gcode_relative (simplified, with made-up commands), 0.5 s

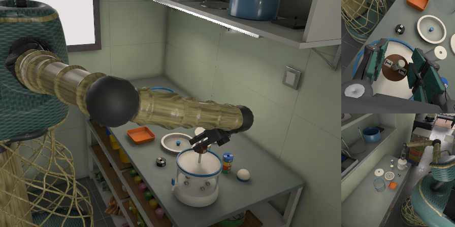R 642 -438 243, -26 61 -75, 92 39 1, 45. Base. Camera 162 -1319 884, 32 82 -47, 94 -33 7

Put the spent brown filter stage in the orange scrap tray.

G91 G1 X0.4 Y1.3 Z81.9 A0.0 B0.0 C0.0 S35.5
